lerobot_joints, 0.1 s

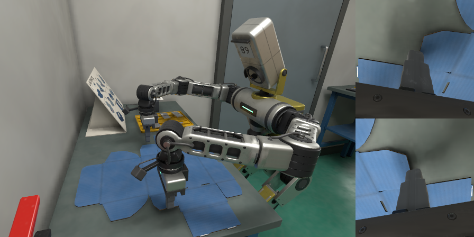R joints 99 16 -90 63 -84 96 -131, 544 -84 840, 0 0 -100, -1 -100 0, 0. L joints 102 41 -96 68 98 -95 26, 547 292 840, 0 0 -100, -1 -100 0, 0. Torso joints 219. Base. Camera 661 690 1269, -29 -87 -39, -95 30 3
{"right_j1.pos": 98.6, "right_j2.pos": 15.6, "right_j3.pos": -89.5, "right_j4.pos": 63.3, "right_j5.pos": -83.9, "right_j6.pos": 96.4, "right_j7.pos": -131.4, "right_grip.pos": 0, "left_j1.pos": 102.3, "left_j2.pos": 41.1, "left_j3.pos": -96.4, "left_j4.pos": 68.1, "left_j5.pos": 97.8, "left_j6.pos": -95.1, "left_j7.pos": 26.3, "left_grip.pos": 0, "t1.pos": 218.6, "forward.pos": 0.0, "left.pos": 0.0, "turn_left.pos": 0.0}

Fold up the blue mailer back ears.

{"right_j1.pos": 96.2, "right_j2.pos": 17.0, "right_j3.pos": -90.3, "right_j4.pos": 65.1, "right_j5.pos": -85.2, "right_j6.pos": 93.9, "right_j7.pos": -131.2, "right_grip.pos": 0, "left_j1.pos": 99.7, "left_j2.pos": 42.2, "left_j3.pos": -96.5, "left_j4.pos": 69.1, "left_j5.pos": 96.8, "left_j6.pos": -92.6, "left_j7.pos": 26.2, "left_grip.pos": 0, "t1.pos": 218.6, "forward.pos": 0.2, "left.pos": 0.1, "turn_left.pos": 0.0}
